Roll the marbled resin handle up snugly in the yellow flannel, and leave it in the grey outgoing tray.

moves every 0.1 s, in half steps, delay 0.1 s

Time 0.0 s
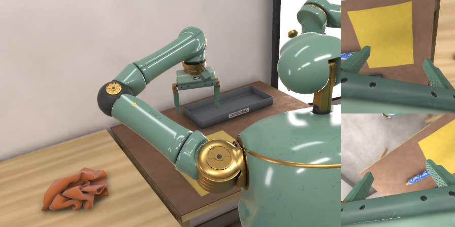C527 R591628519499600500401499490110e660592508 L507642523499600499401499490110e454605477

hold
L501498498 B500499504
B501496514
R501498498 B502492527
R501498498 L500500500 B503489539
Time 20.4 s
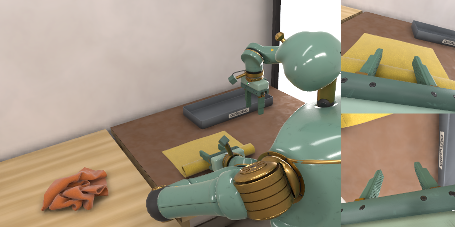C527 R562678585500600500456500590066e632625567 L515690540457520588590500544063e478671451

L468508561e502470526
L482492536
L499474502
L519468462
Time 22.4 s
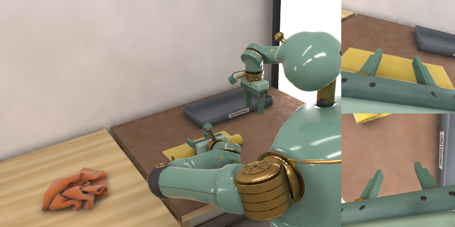C527 R562678586500600500456500590066e632625567 L505689561457521588590500544063e480660461

L531480436
L527504446
L515520471
L505518489
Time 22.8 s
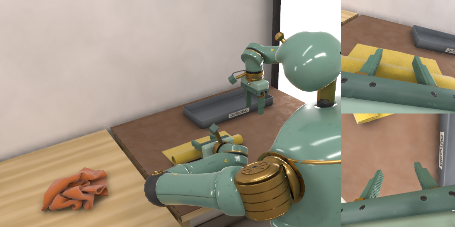C527 R562678585500600500456500590066e632625567 L510688550458521588590500543063e478663456

L502506497
hold
hold
L486506527
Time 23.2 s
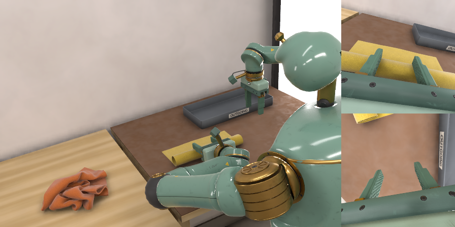C527 R562678585500600500456500590066e632625567 L510689550457521588590500543063e478664456

L472508556e508476527
L466512568e514470533
L466514568
L467512567
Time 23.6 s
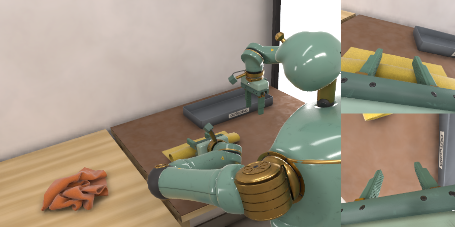C527 R562678585500600500456500590066e632625567 L504690563457520588590500544063e481659462

L469510564
L482492536
L499472502
L520466460
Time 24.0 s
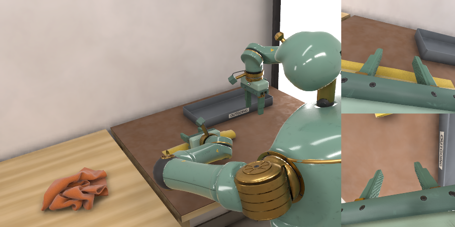C527 R562678586500600500456500590066e632625567 L500690571457521588590501544063e484657466

L532476435e475504473
L527504446
L515522471
L506520487
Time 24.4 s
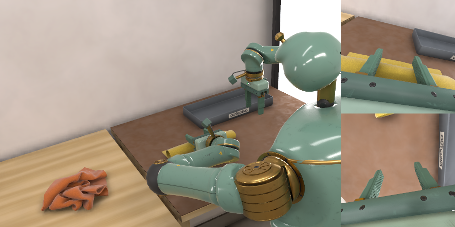C527 R562678585500600500456500590066e632625567 L505688561458521588590500543063e479658461

hold
hold
hold
L485506529
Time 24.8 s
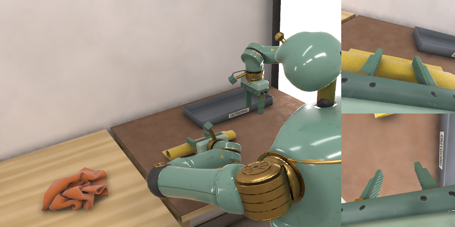C527 R562678585500600500456500590066e632625567 L505689560457520588590500543063e480659461

L472510556
L466512568
L467512567
L467516567
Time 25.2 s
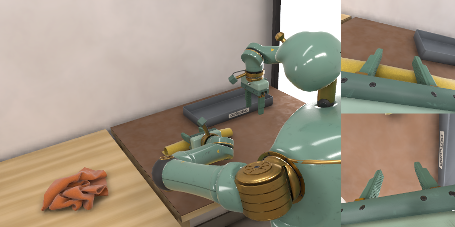C527 R562678585500600500456500590066e632625567 L499690573457520588590501544063e484657467

L469516564
L481510538
hold
hold
